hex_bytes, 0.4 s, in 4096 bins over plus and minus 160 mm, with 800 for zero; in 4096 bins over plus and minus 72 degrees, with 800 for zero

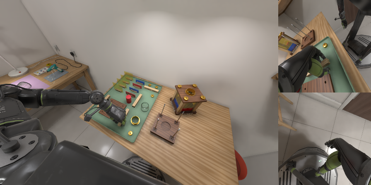R 269 979 -257, -37 77 52, 52 64 -57, 96, tips 15 -12 123, 21 106 124, 4 106 125, -13 107 122, -28 104 102. L -120 556 243, 0 100 0, -93 0 37, 18, tips 15 -23 124, 15 -69 125, 6 -43 74, -10 -40 66, -21 -39 60. Base. Head 19 48. Camera 1424, 0 74 67, 100 0 0

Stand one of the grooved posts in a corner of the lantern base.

8008008008008008000008008008008008008008008008008008008008008008007EA7F07BE800800800D117FD85680C7F47C080F8028047FE80180080C7FD800806800800800800800
